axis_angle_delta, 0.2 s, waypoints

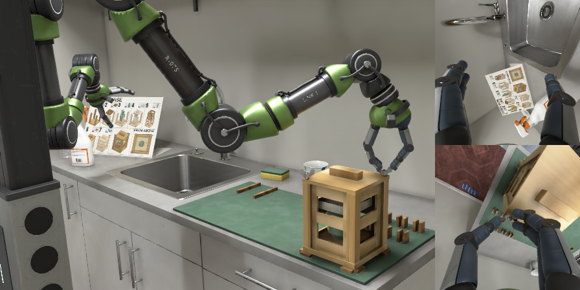R 538 -578 237, -2 4 -100, -59 81 5, 17, tips 0 -18 146, 12 17 147, -12 15 145. L 461 480 292, 82 16 -54, -57 18 -80, 126, tips 0 75 145, 12 -74 147, -12 -74 147. Base. Camera -474 -1132 559, 64 73 -23, 74 -67 -5

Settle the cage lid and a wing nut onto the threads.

right position: -0.3 0.3 -2.1; rotation: 0.57 0.79 -0.21 0.7; gripper: 1.5; thumb: 0.0 0.3 -0.1; index: 0.0 -0.3 0.0; middle: 0.0 0.3 0.2
left position: 0.0 0.0 0.0; index: 0.0 0.0 0.0; middle: 0.0 0.0 0.0
base: 0.0 0.0 0.0
